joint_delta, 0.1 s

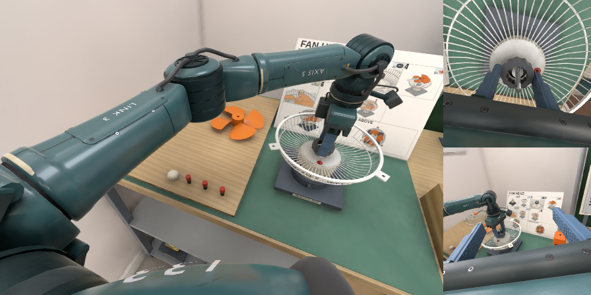R joints 17 39 56 140 -85 88 -3, 336 -330 1255, 86 50 -7, 50 -86 8, 110. L joints 89 -5 -84 51 -94 94 -34, 539 -58 995, -1 -1 -100, -100 1 1, 50. Torso joints 412. Base. Head 23 45. Camera 105 32 1343, 66 28 -70, 39 -92 0

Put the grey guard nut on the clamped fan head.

L493501496504497493502490 B500500500 E500500
